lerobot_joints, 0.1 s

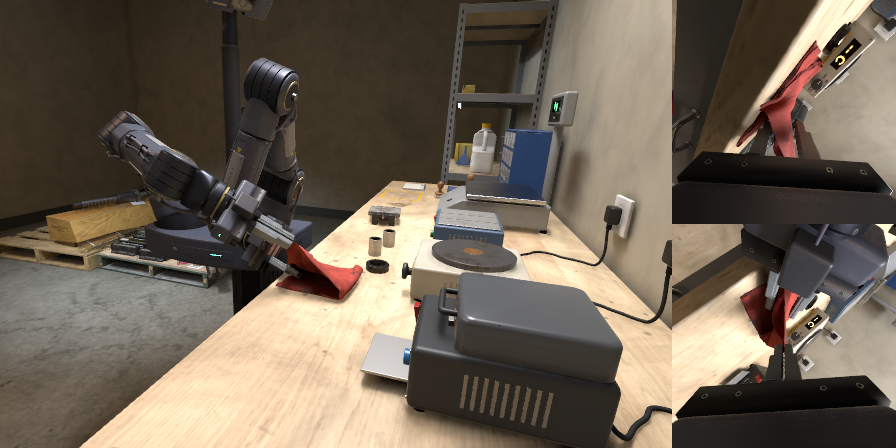R joints -34 81 29 38 15 60 -35, 424 388 102, -37 77 -52, -80 2 60, 2. L joints 2 43 0 134 -109 96 116, 372 398 37, 29 93 -21, -50 33 80, 31. Torso joints 496. Camera 1036 672 321, -92 -28 -27, -30 95 3
{"right_j1.pos": -34.4, "right_j2.pos": 80.7, "right_j3.pos": 28.5, "right_j4.pos": 38.5, "right_j5.pos": 14.8, "right_j6.pos": 59.6, "right_j7.pos": -35.3, "right_grip.pos": 2, "left_j1.pos": 2.1, "left_j2.pos": 42.8, "left_j3.pos": 0.0, "left_j4.pos": 134.2, "left_j5.pos": -109.4, "left_j6.pos": 96.3, "left_j7.pos": 116.4, "left_grip.pos": 29, "t1.pos": 496.3}

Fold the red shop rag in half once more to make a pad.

{"right_j1.pos": -34.4, "right_j2.pos": 80.8, "right_j3.pos": 28.5, "right_j4.pos": 38.4, "right_j5.pos": 14.8, "right_j6.pos": 59.6, "right_j7.pos": -35.3, "right_grip.pos": 0, "left_j1.pos": 2.1, "left_j2.pos": 42.8, "left_j3.pos": 0.0, "left_j4.pos": 134.2, "left_j5.pos": -109.3, "left_j6.pos": 96.3, "left_j7.pos": 116.4, "left_grip.pos": 7, "t1.pos": 496.3}
